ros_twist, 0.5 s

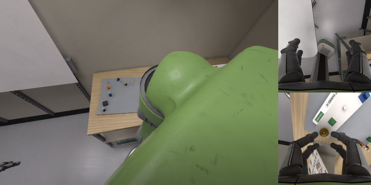R 68 -621 131, 0 0 -100, 86 -51 0, 33, tips 18 -24 147, 18 25 147, -18 24 146, -18 -24 146. L 515 322 202, 0 0 -100, 52 -85 0, 126, tips 18 74 147, 18 -74 147, -18 -74 147, -18 74 147. Base. Head -56 55. Camera 72 -61 777, 32 -47 -82, -83 -56 0

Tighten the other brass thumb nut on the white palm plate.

right_twist: {linear: {x: 0.004, y: -0.002, z: -0.016}, angular: {x: 0.00, y: 0.00, z: 0.28}}
right_gripper: {position: 0.033}
right_thumb: {thumb_x: 0.000, thumb_y: 0.000, thumb_z: 0.000}
right_index: {index_x: 0.000, index_y: 0.000, index_z: 0.000}
right_middle: {middle_x: 0.000, middle_y: 0.000, middle_z: 0.000}
right_ring: {ring_x: 0.000, ring_y: 0.000, ring_z: 0.000}
left_twist: {linear: {x: 0.000, y: 0.000, z: 0.000}, angular: {x: 0.00, y: 0.00, z: 0.00}}
left_gripper: {position: 0.126}
left_thumb: {thumb_x: 0.000, thumb_y: 0.000, thumb_z: 0.000}
left_index: {index_x: 0.000, index_y: 0.000, index_z: 0.000}
left_middle: {middle_x: 0.000, middle_y: 0.000, middle_z: 0.000}
left_ring: {ring_x: 0.000, ring_y: 0.000, ring_z: 0.000}
cmd_vel: {linear: {x: 0.000, y: 0.000}, angular: {z: 0.000}}
head: {pan: 0.00, tilt: 0.00}
